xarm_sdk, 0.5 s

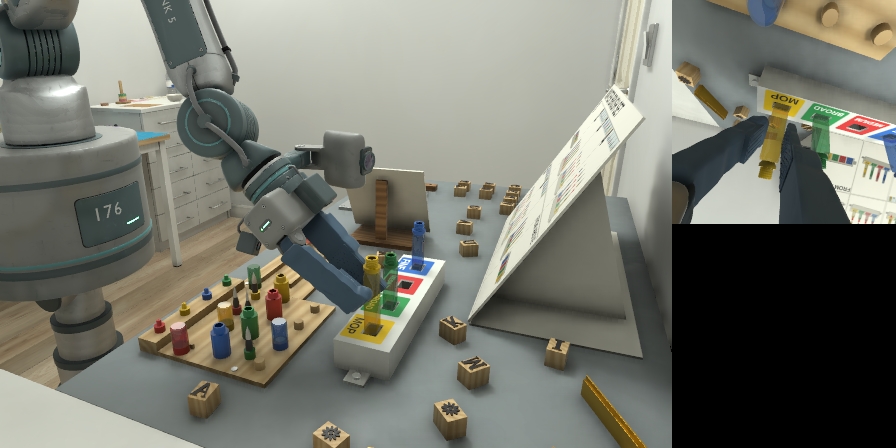R 735 -154 81, 72 3 -70, -1 100 3, 21. Base. Camera 915 -613 336, -40 85 -34, 91 42 -2
arm.set_servo_cartesian([735.4, -154.5, 80.8, 177.4, 45.8, 178.7])
arm.set_gripper_position(197)
base.move(0.0, 0.0, 0.0)

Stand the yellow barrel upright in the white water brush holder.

arm.set_servo_cartesian([735.4, -154.7, 68.6, 177.4, 45.8, 178.8])
arm.set_gripper_position(142)
base.move(0.2, -0.2, 0.0)
